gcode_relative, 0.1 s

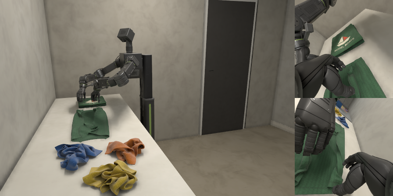R 514 74 914, -1 0 -100, 39 92 -1, 59, tips 13 4 105, 18 75 105, 3 75 105, -11 76 102, -23 75 92. L 391 132 912, -2 3 -100, -35 94 3, 55, tips 13 -6 104, 18 -73 105, 3 -73 106, -11 -73 102, -23 -75 92. Base. Camera 451 1971 1372, -27 -93 -24, -96 28 -2

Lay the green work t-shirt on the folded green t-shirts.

T1 G91 G1 X7.8 Y0.9 Z-6.6 A0.2 B0.0 C1.9 S62.7
T1 M100 (thumb) 0.0 -1.3 0.0
T1 M100 (index) 0.0 1.4 0.0
T1 M100 (middle) 0.0 1.4 0.0
T2 G91 G1 X-2.3 Y-10.2 Z-6.4 A-0.4 B-0.3 C-2.1 S61.6
T2 M100 (thumb) -0.1 1.0 0.0
T2 M100 (index) 0.0 -1.1 0.0
T2 M100 (middle) 0.0 -1.2 0.0
T2 M100 (ring) 0.0 -0.9 0.0
T2 M100 (little) -0.1 -1.0 -0.7
